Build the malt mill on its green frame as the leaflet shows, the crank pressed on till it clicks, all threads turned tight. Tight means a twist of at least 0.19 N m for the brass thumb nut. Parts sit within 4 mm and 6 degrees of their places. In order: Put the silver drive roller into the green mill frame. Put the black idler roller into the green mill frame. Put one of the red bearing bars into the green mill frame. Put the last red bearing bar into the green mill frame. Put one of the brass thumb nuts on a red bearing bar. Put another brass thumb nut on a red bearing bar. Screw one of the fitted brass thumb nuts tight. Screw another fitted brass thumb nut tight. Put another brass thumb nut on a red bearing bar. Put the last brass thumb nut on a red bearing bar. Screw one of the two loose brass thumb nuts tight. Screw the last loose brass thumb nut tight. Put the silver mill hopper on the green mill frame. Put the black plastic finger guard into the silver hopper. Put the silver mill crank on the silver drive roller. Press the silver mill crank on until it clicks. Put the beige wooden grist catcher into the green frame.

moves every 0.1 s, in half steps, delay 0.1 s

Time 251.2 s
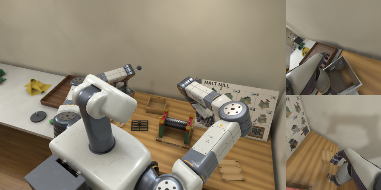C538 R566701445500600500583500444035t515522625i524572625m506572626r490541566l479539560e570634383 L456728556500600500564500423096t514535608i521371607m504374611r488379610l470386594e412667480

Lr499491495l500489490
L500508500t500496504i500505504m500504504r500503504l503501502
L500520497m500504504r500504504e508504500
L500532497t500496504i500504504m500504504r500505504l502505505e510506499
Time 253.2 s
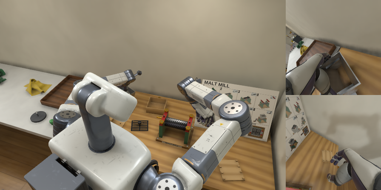C538 R567701445500600500583500444035t515522625i524572625m506572626r490541566l479539560e570633384 L455737556500600500565500424096t515527614i521379614m504388622r487386618l472392600e414670479

Li500501500m500501500r500501500l500504502
Lt500493503i500504502m500502500l500495497
Lt500486506i500507504m500503500r500502501
Lt501481508i500509505m500505501r500502501l500496498
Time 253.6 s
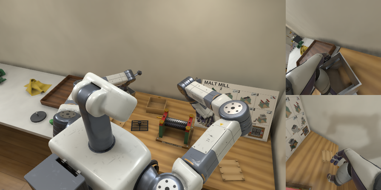C538 R567701445500600500583500444035t515522625i524572625m506572626r490541566l479539560e570633384 L456737556500600500565500424096t515523616i521382616m504389623r487387618l472392600e414670479

Lt501485505i500507503m500507501
Lt500485505i500507503m500513503r500503501l500503502
Lt499486504i500507503m500514503
Lt498487504i500508503r500504501
Li500507503
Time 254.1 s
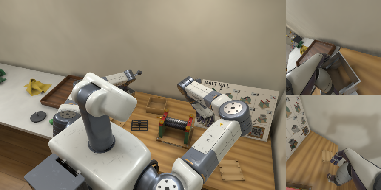C538 R566701445500600500583500444035t515522625i524572625m506572626r490541566l479539560e570633384 L455737556500600500565500424096t516518619i521386618m504388623r487388618l472394601e414670479

R500490500 L500490500t497487504
R500470500 L501468499500502500500
R500450500e490456496 L512440489500512500500
R500440500e486446494 L530414471500528500500t497487503m501514502r501502501
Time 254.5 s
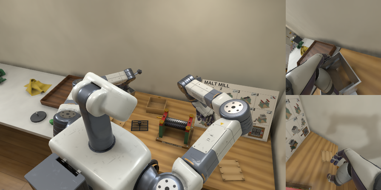C538 R567696445500600500583500444035t515522625i524572625m506572626r490541566l479539560e569629383 L456732555500600500562500422096t516519619i521387619m503389623r487389618l472394601e411668479

R499442499e489458494 L546402453500542500500
R500456497 L556398443500552500500
R501474499 L562398438500558500500t496489503r500504502
L565398438500560500500e472460499
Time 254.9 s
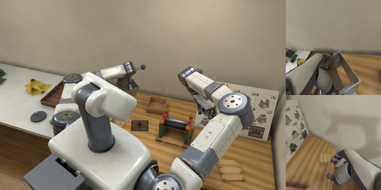C538 R567686445500600500583500444035t515522625i524572625m506572626r490541566l479539560e568623382 L467711544500600500531500405096t516519620i521386619m504388623r488388619l472394601e402660479

R500498500 L563400436499560501500e480458500
L563398436499560501500r500505502
L565398435500560500500
L565400438499558499500t496490502r501506502
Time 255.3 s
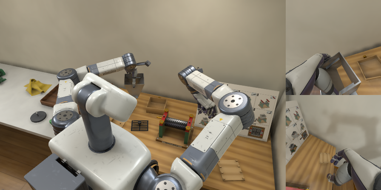C538 R566686445500600500583500444035t515522625i524572625m506572626r490541566l479539560e567622382 L481691531499600500489500401096t515519619i521387619m504389623r487388619l472394601e399652479

L565406438499558499500
L565418438500560500500
L563438436500560500500e520474503
L563462436500558500500i500508503m501515503
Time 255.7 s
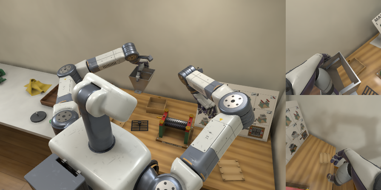C538 R567686445500600500583500444035t515522625i524572625m506572626r490541566l479539560e567623382 L494674518499600500449500414096t515519619i521387619m504388623r488388619l472394601e403647480

L565486435499558499500
L565514438499560499500
L563534439500560500500
L562546438500558500500
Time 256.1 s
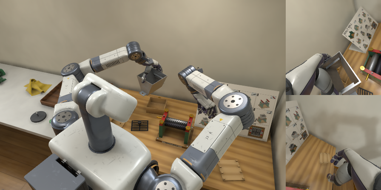C538 R566686445500600500583500444035t515522625i524572625m506572626r490541566l479539560e567623382 L507675505499600500418500443096t515519619i521387619m504388624r488388619l472394601e408649481

L563552436500558500500
L563554436499560499500t497490502r500507502
L566554436499560499500e548526501
L565552438500558500500
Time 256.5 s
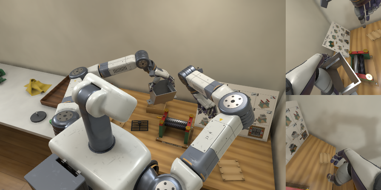C538 R567686445500600500583500444035t515522625i524572625m506572626r490541566l479539560e567623382 L521686492500600500402500483096t515519619i521387619m504389624r488389619l472394601e417655481

L561552439500556500500
L555548444500552500500
L549540450501546499500
L540532458501538499500
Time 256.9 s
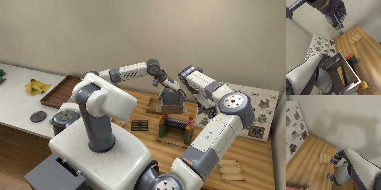C538 R567686445500600500583500444035t515522625i524572625m506572626r490541566l479539560e567623382 L533697480499600500402499520096t516518619i521387619m504389624r488389619l472394601e430661480

L530526468500528500500
L522518479500520500500
L513508488499512499500
hold
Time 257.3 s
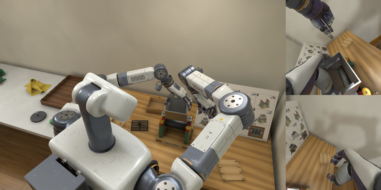C538 R567686445500600500583500444035t515522625i524572625m506572626r490541566l479539560e567623382 L538701475500600500407500536096t516518619i521387619m504389624r488389619l472394601e436664479

Li499509503m501516502
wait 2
L500500500
L500502500500502500500
L499504501499504501500
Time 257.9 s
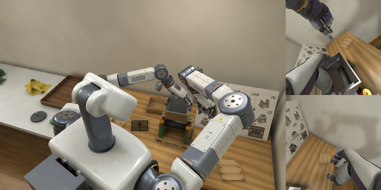C538 R567686445500600500583500444035t515522625i524572625m506572626r490541566l479539560e567623382 L538701475500600500407500536096t516519619i521387619m504389624r488389619l472394601e436664479

L500504503499506501500
L500504503
L501506501500504500500
L499506501
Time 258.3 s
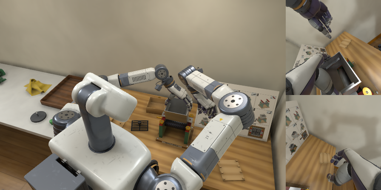C538 R567686445500600500583500444035t515522625i524572625m506572626r490541566l479539560e567623382 L538702476499600499408500539096t516519619i521387619m504389624r488389619l472394601e437665478

L500508500499502501500
L500508500
L500510500
L500510500
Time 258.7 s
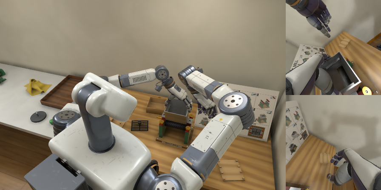C538 R567686445500600500583500444035t515522625i524572625m506572626r490541566l479539560e567623382 L538704476499600498408500540096t516519619i521387619m504389624r488389619l472394601e438666478

L500510500
L500508500
L500510500
L500510500
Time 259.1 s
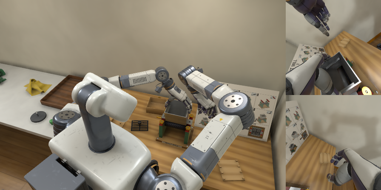C538 R567686445500600500583500444035t515522625i524572625m506572626r490541566l479539560e567623382 L538706476499600498408500540096t516519619i521387619m504389624r488389619l472394601e437667478

L499510499
L500508500e496494501
L499506501e499496501
L499506501i500508503
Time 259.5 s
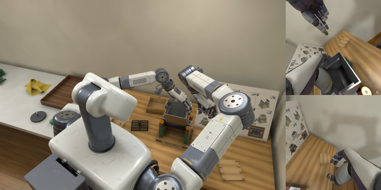C538 R566686445500600500583500444035t515522625i524572625m506572626r490541566l479539560e567622382 L538708476499600499408500540096t516519619i521387619m504389624r488389619l472394601e437667478

hold
hold
L501500501500500500500
hold
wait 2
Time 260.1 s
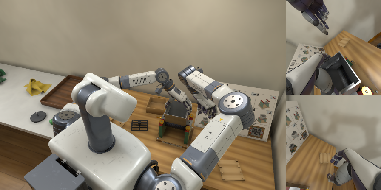C538 R567686445500600500583500444035t515522625i524572625m506572626r490541566l479539560e567623382 L538708476499600499408500540096t516519619i521387619m504389624r488389619l472394601e437667478

L500498500
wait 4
L500500500t496494502i500505502m501508502r500504501
Lt500499500i500501500m500501500r500501500
Lt500502499i500498499m500498499r500498499l500498499
Lt500503498i500496497m500496497r500496497l500496497
Lt500507496i500491494m500491493r500493495l500491493
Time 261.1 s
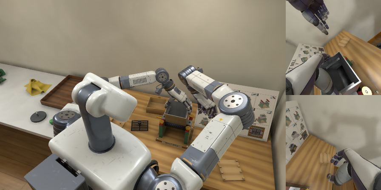C538 R567686445500600500583500444035t515522625i524572625m506572626r490541566l479539560e567623382 L538708476499600499408500540096t516521618i521384618m504386623r487387618l472392600e437667478

Lt498508495i500491493m500490492r500491494l500492493
Lt496504497i500496498m500494495
Lt499501499i500501502l499495496
Lm500501500
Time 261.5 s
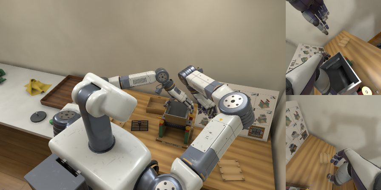C538 R567686445500600500583500444035t515522625i524572625m506572626r490541566l479539560e567623382 L538708476499600499408500540096t513528614i521377613m504378615r487378612l472386595e437667478

Ll499496496
L500496500i500501500
L499484499l500498498
L499472499
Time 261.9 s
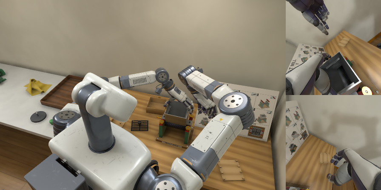C538 R567686445500600500583500444035t515522625i524572625m506572626r490541566l479539560e567623382 L538707476499600499408500540096t515528614i521379615m504378615r487378612l472384594e437666478

L499464499
L500464500
L500472500
L500482500
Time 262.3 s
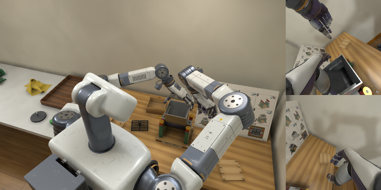C538 R566686445500600500583500444035t515522625i524572625m506572626r490541566l479539560e567623382 L538700476499600499408500540096t515528614i521379614m504378615r487378612l472383592e438664478

hold
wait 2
Li500500501
Lt500497502i501503503m500502502r500507503l499500500
Lt503492505i502509507m501507505r500538505l501517511
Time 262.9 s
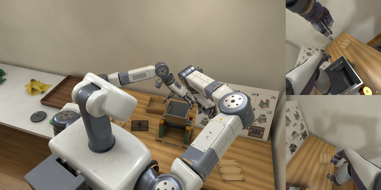C538 R567686445500600500583500444035t515522625i524572625m506572626r490541566l479539560e567623382 L538699476499600499408500540096t515527615i521380616m504379616r487380613l472383592e438663478

Lt503488507i502513508m502512508r501573483l504553511
Lt502488507i502512507m502513508r502569458l507573484
Lt501492504r504539452l506557456
Lt499496502l504524459
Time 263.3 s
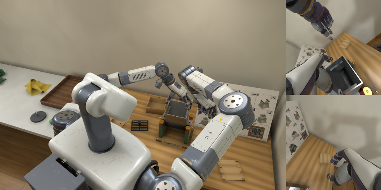C538 R566686445500600500583500444035t515522625i524572625m506572626r490541566l479539560e567623382 L538699476499600499408500540096t517514623i524394624m506392625r490459578l478459582e438663478

Lt498499500l500502478
Lr500501497l500499494
Lr500500498l500499497
Lt499500500
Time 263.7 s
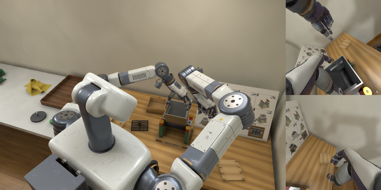C538 R567686445500600500583500444035t515522625i524572625m506572626r490541566l479539560e567623382 L538699476499600499408500540096t515513623i524396625m506394626r490460566l478461560e438663478

Ll501500499
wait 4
L479490507500496500500t500489502i500505501m500506500
L453480517500490500500t500483502i500512501m500512500
L422470531500484500500t500484501i500510500
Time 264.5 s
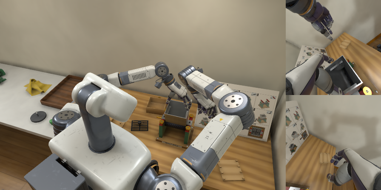C538 R567686445500600500583500444035t515522625i524572625m506572626r490541566l479539560e567623382 L535698477499600499408500539093t515507624i524401626m506397626r490460566l479461560e433663479

L399470539500480500500t500489500m500511500e395480512
L385494544500478500500t500490500i500506499m500511500
L379528547500476500500t500486500i500510500m500512500
L393570542501478501500i500511500m500512500
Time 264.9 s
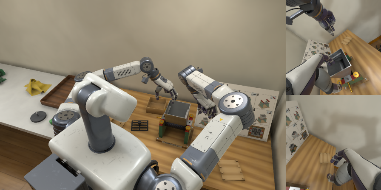C538 R566686445500600500583500444035t515522625i524572625m506572626r490541566l479539560e567623382 L514694485500600499403500525063t515490625i524411626m506412626r490460566l479461560e409661480

L413600537501482501500t500497500i500511500m500511500
L429620527500486500500t500498500i500504500m500505500
L437624524500488500500i500505500m500504500e441530476
L443616522500490500500t500496499i500502499m500502499l500500499e451524478
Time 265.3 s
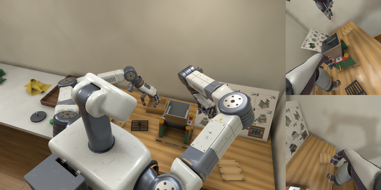C538 R567686445500600500583500444035t515522625i524572625m506572626r490541566l479539560e567622382 L496715492500600500401500512045t515483625i524422626m506424626r490460566l479461560e393668475

L449606522500490500500t500499500i500503500m500502500l500500499e466522482
L457590516500490500500t500493499i500504499m500504499r500500499
L466572513501492501500t500501500i500501500m501500500r501500500l500500501
L476550509m500499500r500500501l500500501
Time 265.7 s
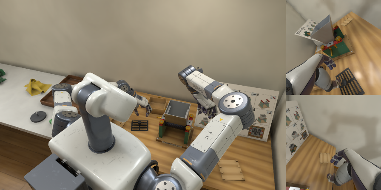C538 R566686445500600500583500444035t515522625i524572625m506572626r490541566l479539560e567623382 L486736495500600499400500505036t515478624i524427625m506427625r490460566l479461559e387672472

L484534507501498499500r500500501
L491518503501498499500
hold
hold
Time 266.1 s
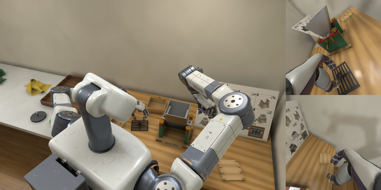C538 R566686445500600500583500444035t515522625i524572625m506572626r490541566l479539560e567623382 L483742497500600500400500503040t515481624i524426625m506426625r490460567l478461560e386674471

hold
hold
L500520500t500499500
L500540500t500493499i500503499m500503499r500500499l501500499
L500546500t500499500i500499500m501500500
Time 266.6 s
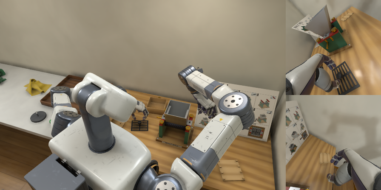C538 R566686445500600500583500444035t515522625i524572625m506572626r490541566l479539560e567623382 L483745497500600500400500503040t515480624i524426625m506426625r490460567l478461560e387675471

L500534503t500492499i500504500m500504499r500500498
L500520500t500501501i500499501m500499501r499500500
Lt500493499i500503500m500503500r500500499
Lt500504500i500499500m500500501r500500501l500500501
